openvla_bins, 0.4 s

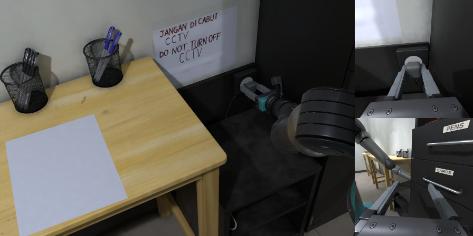R 670 -43 988, -94 -12 32, 32 -64 70, 80. L 246 -106 1405, -40 -41 82, 90 -34 27, 36. Camera 994, -6 -72 -69

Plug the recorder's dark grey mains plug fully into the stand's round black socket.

128 128 128 128 128 128 255 128 127 128 127 129 128 106
